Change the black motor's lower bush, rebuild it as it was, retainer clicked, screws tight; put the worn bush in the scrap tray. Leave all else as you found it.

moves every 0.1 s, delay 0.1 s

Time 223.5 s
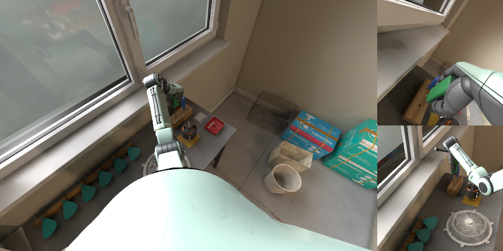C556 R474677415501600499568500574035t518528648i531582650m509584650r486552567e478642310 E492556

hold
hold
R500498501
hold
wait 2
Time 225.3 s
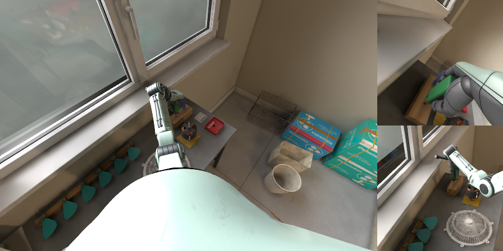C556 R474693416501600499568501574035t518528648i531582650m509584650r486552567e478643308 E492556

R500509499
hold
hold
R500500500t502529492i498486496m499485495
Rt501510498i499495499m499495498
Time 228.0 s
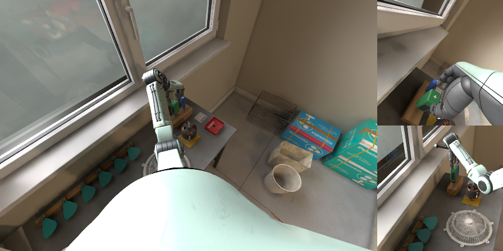C556 R474672416501600499568500574052t520520648i531592650m508591649r486548579e477640312 E492556

R503499492500495500500t500495500i500505499m500506500
R505499485500490500500t500491500i500508500m500509500
R507500479500486500500t500489500i500510500m500511500
R508500476500484501500t500489500i500511500m500511500
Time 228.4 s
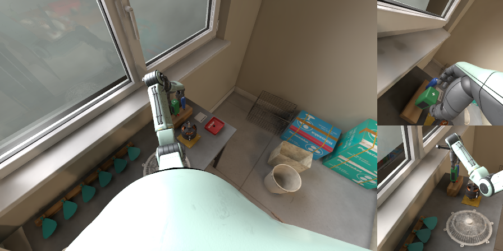C556 R476672411501600499559500581065t519514648i531599650m508599650r486548579e481646305 E492556

R509500475500484501500t500489500i500511500m500511500
R508499476499484500500t500490500i500509500m500509500
R508499476499483500500t500494500
R508499475500483500500
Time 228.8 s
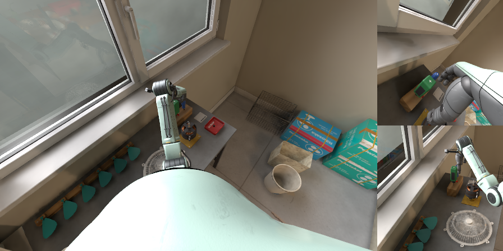C556 R479671401501600500537500593092t519501649i531612650m508612650r486548579e486654295 E492556

R509500475500484500500
R508500475499484501500
R508500476499483501500
R508500476500483500500
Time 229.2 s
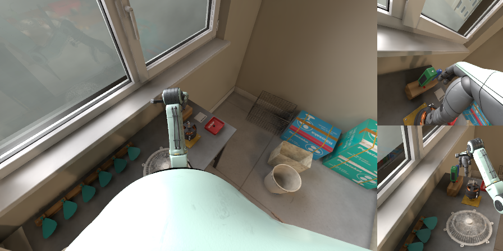C556 R483671390500600500512500599094t519499648i531613650m508613650r486548579e491659285 E492556

R508499476500484500500
R508499477499485501500
R507499482499488501500
R504500488499491500500
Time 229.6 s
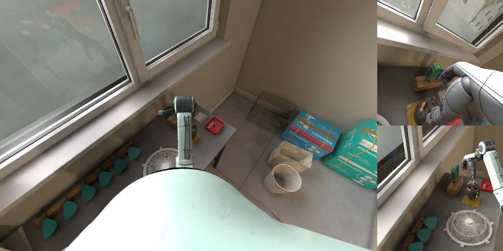C556 R486670380500600501488499599094t519499648i531613650m508613650r486548579e495662278 E492556

R502500494
hold
hold
hold
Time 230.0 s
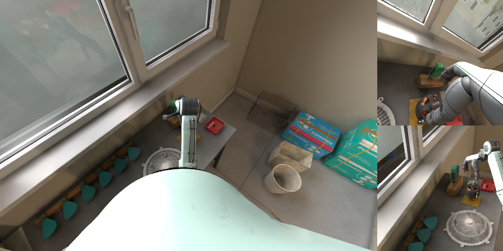C556 R487670377500600500482500598094t519499648i531613650m508613650r486548579e496662277 E492556

hold
hold
hold
R500501501
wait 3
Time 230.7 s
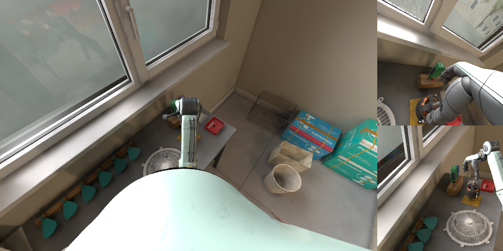C556 R487671377500600500482500598094t519499648i531613650m508613650r486548579e496662277 E492556

hold
hold
hold
hold
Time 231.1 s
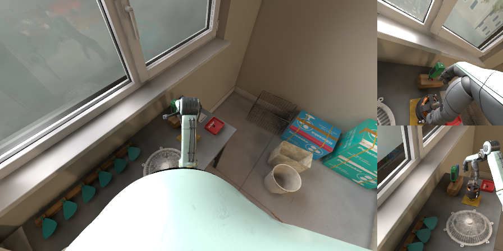C556 R487671377500600500482500598094t519499648i531613650m508613650r486548579e496662277 E492556

hold
hold
hold
hold
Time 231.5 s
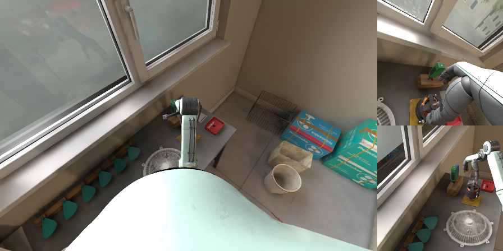C556 R487671377500600500482500598094t519499648i531613650m508613650r486548579e496662277 E492556

done
